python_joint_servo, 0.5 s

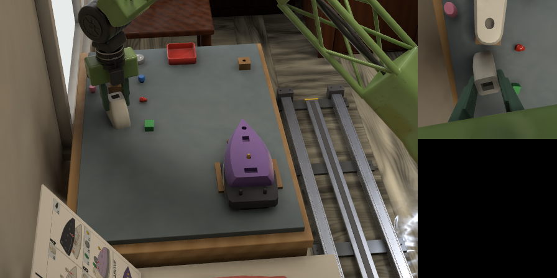R joints -1 48 85 0 47 34, 972 8 50, 0 0 -100, -55 -83 0, 38. Torso joints 586. Base. Camera 70 962 1054, 42 -63 -65, -83 -55 0
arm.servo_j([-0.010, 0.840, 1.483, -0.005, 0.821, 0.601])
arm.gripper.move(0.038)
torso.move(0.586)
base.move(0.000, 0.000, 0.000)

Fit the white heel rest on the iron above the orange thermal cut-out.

arm.servo_j([-0.013, 0.784, 1.500, -0.006, 0.861, 0.553])
arm.gripper.move(0.029)
